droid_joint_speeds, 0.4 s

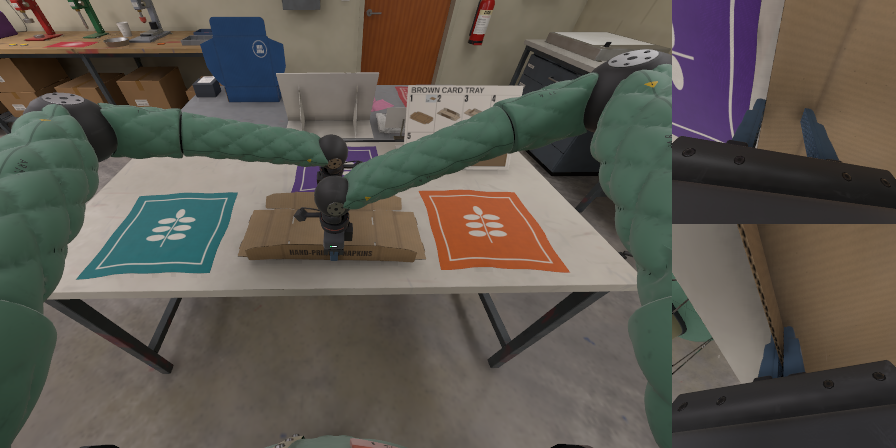R joints 100 26 -118 122 -96 65 6, 582 4 22, 1 1 -100, 100 -2 1, 2. L joints 92 27 -108 99 -107 69 -13, 817 11 32, 27 0 -96, -96 2 -27, 44. Torso joints 646. Base. Head 0 45. Camera 146 0 587, 70 0 -71, 0 -100 0

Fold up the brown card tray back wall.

[0.00, 0.00, 0.00, 0.00, 0.00, 0.00, 0.00, 1.00, 0.01, 0.01, -0.02, 0.07, -0.16, -0.03, 0.09, 0.64, 0.000, 0.000, 0.000, 0.000, 0.00, 0.00]
